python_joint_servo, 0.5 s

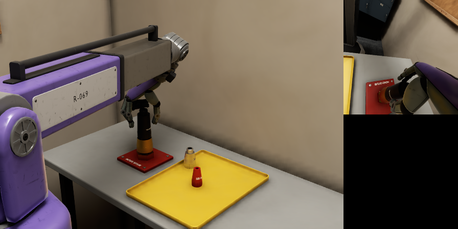R joints -29 85 239 29 -98 -115, 598 389 927, 8 -5 -100, -80 59 -10, 51, tips 15 15 122, 24 80 123, 6 81 123, -9 32 78, -18 32 70. Torso joints 700. Base. Camera -109 -681 1483, 56 73 -39, 79 -61 -1
arm.servo_j([-0.499, 1.486, 0.239, 0.504, -1.709, -2.000])
arm.gripper.move(0.051)
arm.move_thumb(0.015, 0.015, 0.122)
arm.move_index(0.024, 0.080, 0.123)
arm.move_middle(0.006, 0.081, 0.123)
arm.move_ring(-0.009, 0.032, 0.078)
arm.move_little(-0.018, 0.032, 0.070)
torso.move(0.700)
base.move(0.000, 0.000, 0.000)

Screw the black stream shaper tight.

arm.servo_j([-0.565, 1.490, 0.281, 0.285, -1.971, -2.586])
arm.move_index(0.024, 0.081, 0.123)
arm.move_ring(-0.009, 0.031, 0.077)
